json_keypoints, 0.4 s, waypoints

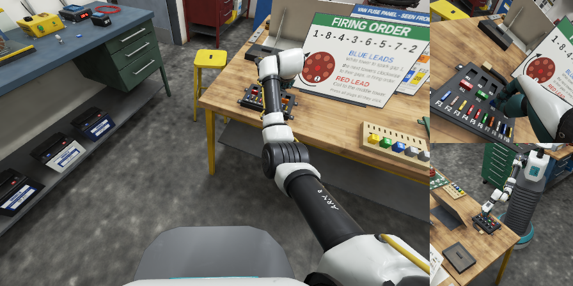R 701 -276 67, 1 -1 -100, 90 -45 1, 0, tips 15 42 124, 23 49 125, 6 49 125, -10 42 58, -22 41 52. Base. Camera 102 -3 531, 59 -1 -81, -1 -100 0
{"arm": {"points": [700.2, -275.2, 186.6, 692.1, -271.6, 66.6, 710.0, -280.5, 66.7], "thumb": [14.6, 42.4, 124.1], "index": [23.2, 49.3, 125.1], "middle": [5.8, 49.3, 124.7], "ring": [-9.7, 41.9, 57.7], "little": [-21.7, 41.5, 52.1]}, "base": [0.0, 0.0, 0.000]}

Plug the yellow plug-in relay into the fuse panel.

{"arm": {"points": [671.2, -309.0, 231.9, 647.4, -297.9, 111.8, 695.4, -321.8, 112.0], "thumb": [14.9, 21.0, 124.6], "index": [23.9, 71.6, 125.8], "middle": [5.9, 73.2, 125.4], "ring": [-9.7, 41.0, 64.2], "little": [-21.4, 39.5, 57.7]}, "base": [0.1, 0.1, 0.000]}
